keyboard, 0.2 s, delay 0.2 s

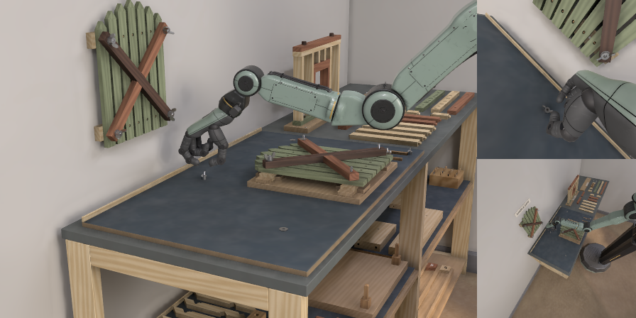R -101 536 1681, 0 100 0, -96 0 27, 12, tips 22 34 129, 23 78 131, 8 52 89, -14 48 80. Base. Camera 580, -1 29 96, 100 2 0

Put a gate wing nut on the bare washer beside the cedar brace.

> a1 f9 s4 q3 x2 thumb 0 -1 -1 index 0 -1 0
